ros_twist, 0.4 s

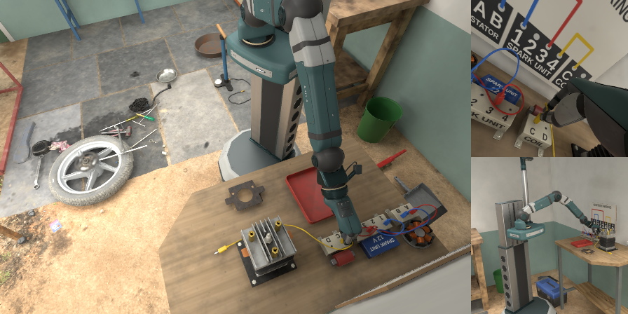R 406 648 896, 5 22 -97, 55 80 22, 0, tips 15 40 125, 16 55 126, 6 44 68. Base. Camera 760 624 1631, -38 -43 -82, -71 71 -5

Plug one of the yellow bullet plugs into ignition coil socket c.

twist: {linear: {x: -0.002, y: -0.005, z: -0.031}, angular: {x: 0.00, y: 0.00, z: 0.00}}
gripper: {position: 0.000}
thumb: {thumb_x: 0.000, thumb_y: 0.000, thumb_z: 0.000}
index: {index_x: 0.000, index_y: 0.000, index_z: 0.000}
middle: {middle_x: 0.000, middle_y: 0.000, middle_z: -0.008}
cmd_vel: {linear: {x: 0.000, y: 0.000}, angular: {z: 0.000}}
